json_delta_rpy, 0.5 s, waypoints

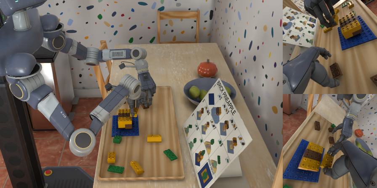R 470 -15 848, 0 0 -100, 20 98 0, 41, tips 15 19 124, 24 75 125, 6 75 125, -10 43 56, -22 41 51. L 519 156 794, 0 0 -100, -34 94 0, 78, tips 15 0 124, 24 -93 125, 6 -93 125, -10 -40 66, -22 -40 59. Base. Camera 512 -1270 1734, 0 84 -54, 100 -1 -2

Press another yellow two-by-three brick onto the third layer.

{"right": {"position": {"x": -61.9, "y": 38.3, "z": -4.3}, "rotation": {"roll": 0.1, "pitch": 0.4, "yaw": 13.2}, "grip": 0.27, "thumb": {"thumb_x": 2.0, "thumb_y": 29.0, "thumb_z": -8.0}, "index": {"index_x": -2.0, "index_y": -15.0, "index_z": -2.9}, "middle": {"middle_x": 0.2, "middle_y": -14.0, "middle_z": -4.0}, "ring": {"ring_x": 0.7, "ring_y": -0.8, "ring_z": 0.4}, "little": {"little_x": 0.2, "little_y": 0.5, "little_z": 0.0}}, "left": {"position": {"x": 1.9, "y": 5.0, "z": -3.3}, "rotation": {"roll": 0.1, "pitch": 0.0, "yaw": -0.2}, "thumb": {"thumb_x": -0.1, "thumb_y": 0.1, "thumb_z": 0.0}, "index": {"index_x": 0.0, "index_y": -0.2, "index_z": 0.0}, "ring": {"ring_x": 0.0, "ring_y": 0.1, "ring_z": 0.0}, "little": {"little_x": 0.2, "little_y": 0.0, "little_z": -0.3}}, "base": {"forward": -0.5, "left": -0.9, "turn_left": -0.1}}
